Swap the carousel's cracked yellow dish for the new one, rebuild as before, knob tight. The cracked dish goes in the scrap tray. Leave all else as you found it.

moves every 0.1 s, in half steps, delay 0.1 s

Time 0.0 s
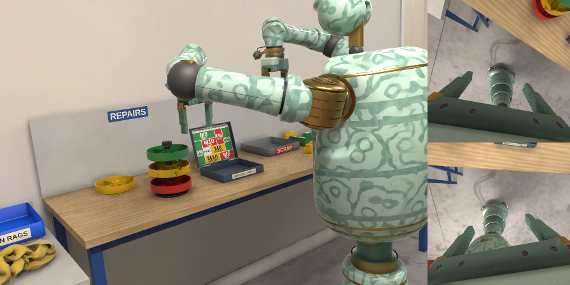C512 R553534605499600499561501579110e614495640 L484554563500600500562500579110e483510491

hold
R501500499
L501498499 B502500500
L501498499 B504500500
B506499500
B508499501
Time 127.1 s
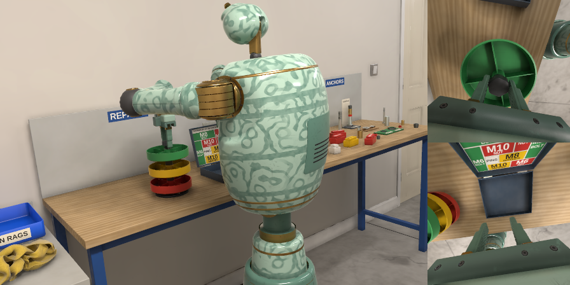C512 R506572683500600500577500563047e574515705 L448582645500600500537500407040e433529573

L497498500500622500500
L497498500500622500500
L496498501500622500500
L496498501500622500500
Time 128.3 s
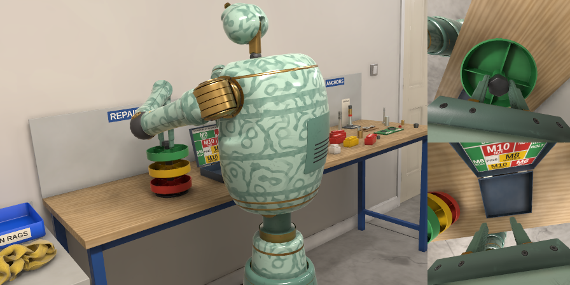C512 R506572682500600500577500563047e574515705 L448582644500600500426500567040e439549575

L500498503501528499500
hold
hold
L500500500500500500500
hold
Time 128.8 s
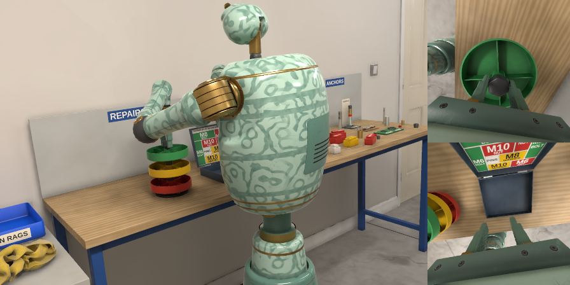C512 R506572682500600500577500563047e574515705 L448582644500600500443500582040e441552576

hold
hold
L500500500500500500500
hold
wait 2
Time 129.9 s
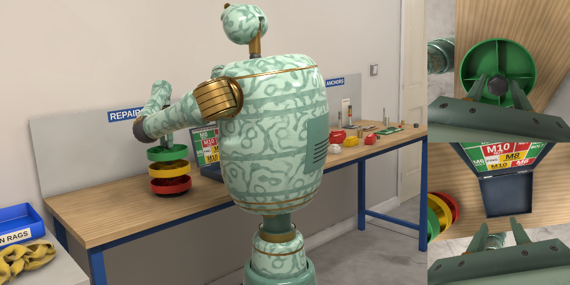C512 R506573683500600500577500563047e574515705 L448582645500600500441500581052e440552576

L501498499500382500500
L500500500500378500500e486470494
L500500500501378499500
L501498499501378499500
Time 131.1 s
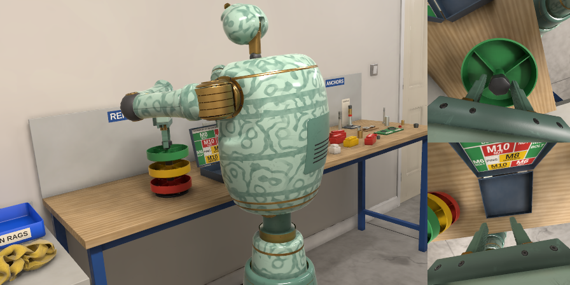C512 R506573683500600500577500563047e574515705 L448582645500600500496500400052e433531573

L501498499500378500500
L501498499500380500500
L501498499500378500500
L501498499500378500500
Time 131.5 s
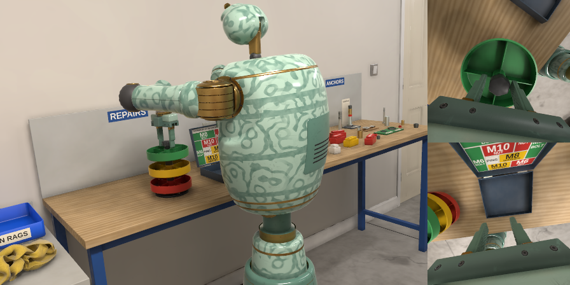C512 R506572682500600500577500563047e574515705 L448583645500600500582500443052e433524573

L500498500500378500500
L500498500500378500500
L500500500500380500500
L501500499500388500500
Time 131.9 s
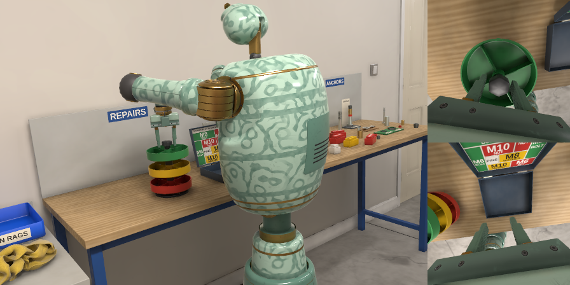C512 R506572683500600500577500563047e574515705 L448583644500600500595500530052e435516574

L501498499500428500500
hold
L500498500501496499500
hold
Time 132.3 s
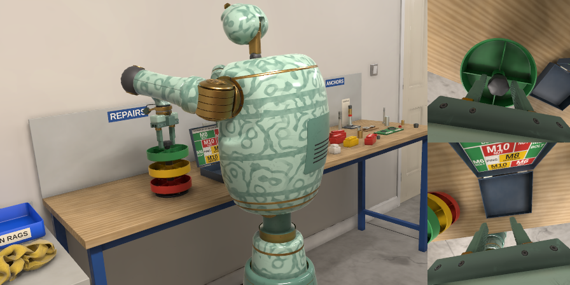C512 R506572683500600500577500563047e574515705 L448583644500600500566500575052e436511575

hold
L501500499500500500460
L501500499500508500460
L501500499500548500460
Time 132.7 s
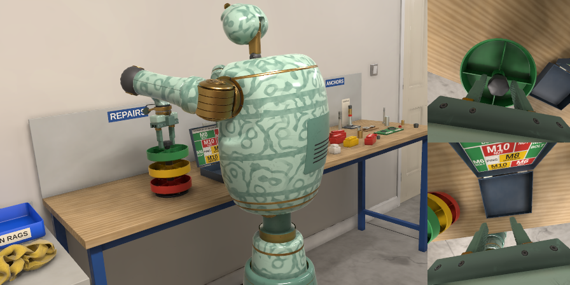C512 R506572683500600500577500563047e574515705 L448583645501600500566500575051e436512574

L501500499500594500500
L501500499500618500500
L501500499500622500500
L500500497500622500500
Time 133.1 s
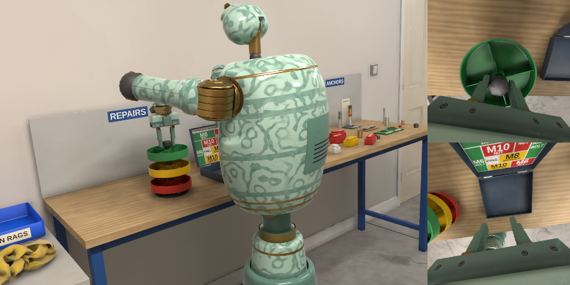C512 R506573683500600500577500563047e574515705 L448583645501600500592499538040e434517574

L500500497500622500500
L500500497500622500500
L499500499500620500500
L499500499500622500500
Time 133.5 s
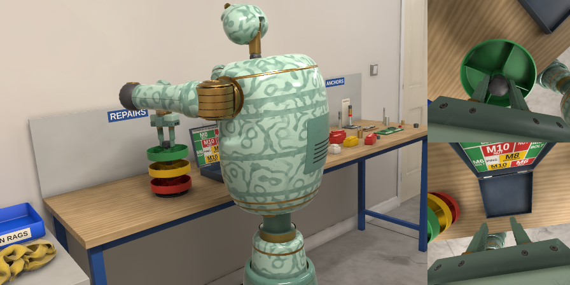C512 R506572683500600500577500563047e574515705 L448583645500600500582500442040e433525573

L499500499500622500500
L499500499500622500500
L497500500501622499500
L497500500501622499500
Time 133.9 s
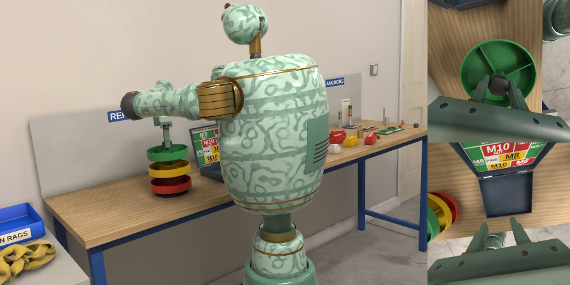C512 R506572683500600500577500563047e574515705 L448583644500600500517500401040e433532573

L497500500500620500500
L497500500500622500500
L499500501501622499500
L499500501501622499500
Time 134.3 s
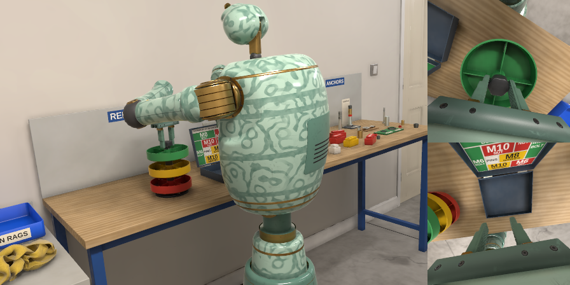C512 R506572682500600500577500563047e574515705 L448583644501600500426500433040e435539574

L499500501503622500500
L499500501501622499500
L500500503501620499500
L500500503501606499500
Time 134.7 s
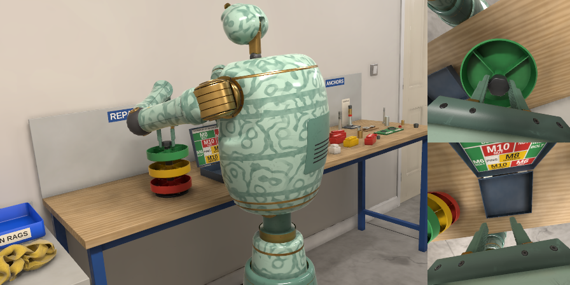C512 R506572682500600500577500563047e574515705 L448583644500600500401500516040e437546575

L500500503501590499500
L501500501501572499500e515524507
L501500501500554500500
L500500500500532500500
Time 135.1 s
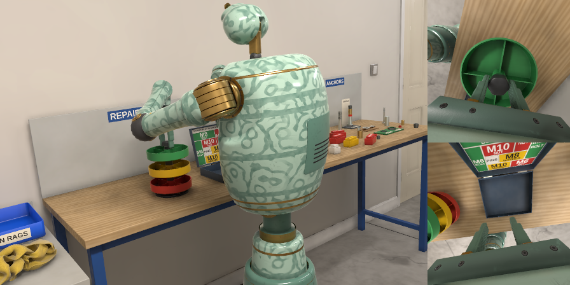C512 R506572682500600500577500563047e574515705 L448582644500600500428500569041e440551576

hold
hold
L500500500500500500500
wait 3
L500500500500500500517
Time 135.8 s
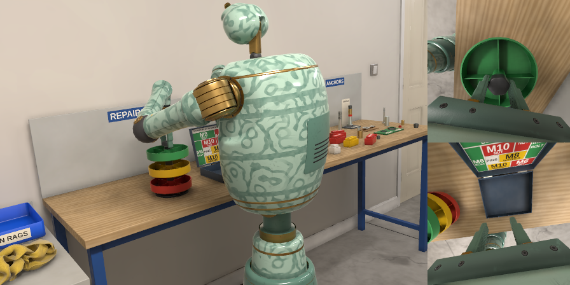C512 R506572682500600500577500563047e574515705 L448582645501600500441500581040e441552576

hold
hold
hold
L501496499
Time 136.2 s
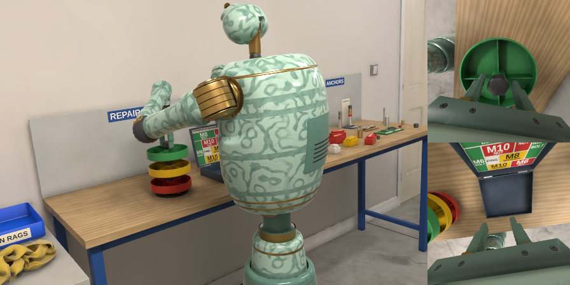C512 R506572683500600500577500563047e574515705 L448583645501600500441500581057e441552576

L501478499500502500500
L501456499500504500500
L497442489500500500500
L492438474500496500500
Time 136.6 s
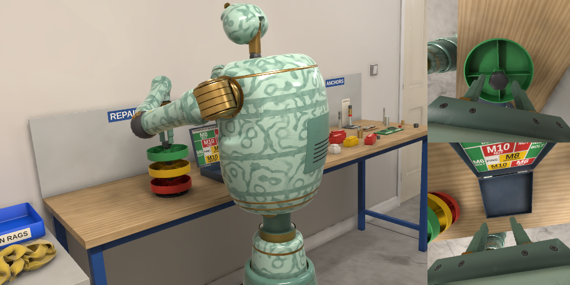C512 R506572683500600500577500563047e574515705 L448577644501600500442500581057e439548576

L483446444500488500500
L475460410500482500500
L469478389499476499500
L466490380499472499500
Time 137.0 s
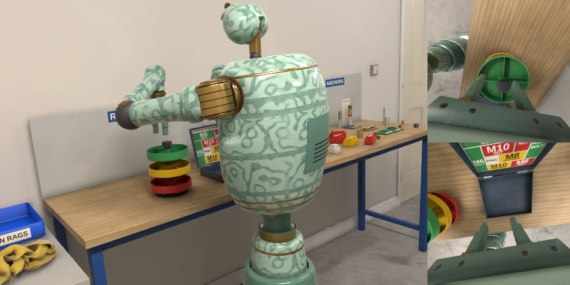C512 R506573683500600500577500563047e574515705 L444567630500600501434499575057e430538566

L465500379499470499500e463496383
L465506379499470499500
L466512380497470500500
L466518380497472500500
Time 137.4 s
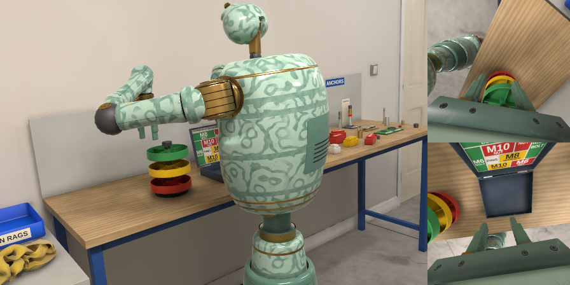C512 R506572683500600500577500563047e574515705 L437567609500600501421500562057e421536541

L467524385499474499500
L470528393499478499500
L476530417497484500500
L484530446497490500500
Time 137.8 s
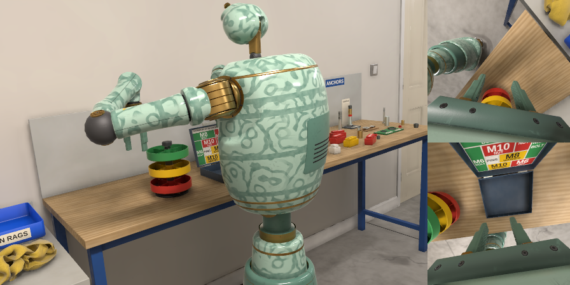C512 R506572682500600500577500563047e574515705 L429572583501600501411500545057e422538516

L494520473
L499508490500498500500
hold
hold
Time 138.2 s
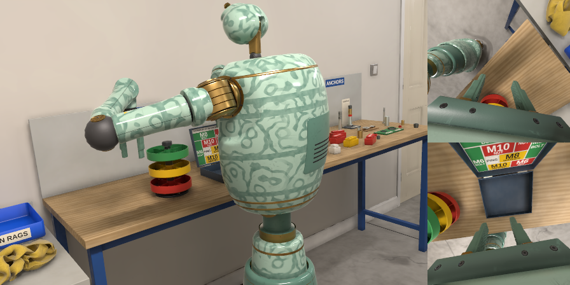C512 R506572683500600500577500563047e574515705 L427576578501600500409500542057e424541508

hold
hold
hold
hold
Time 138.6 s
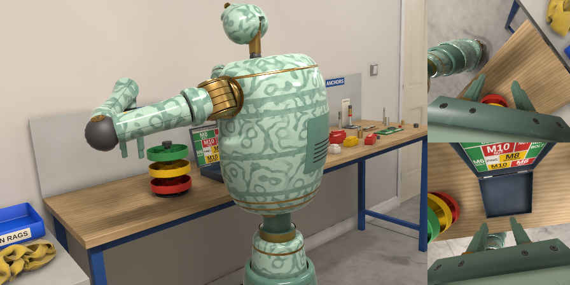C512 R506572683500600500577500563047e574515705 L427576578501600500409501542057e424541508

hold
hold
hold
hold
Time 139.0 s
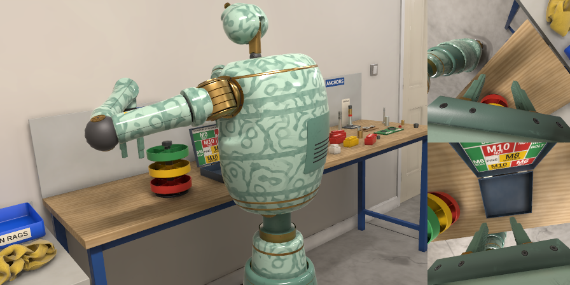C512 R506572682500600500577500563047e574515705 L427576578501600500409501542057e424541508

done
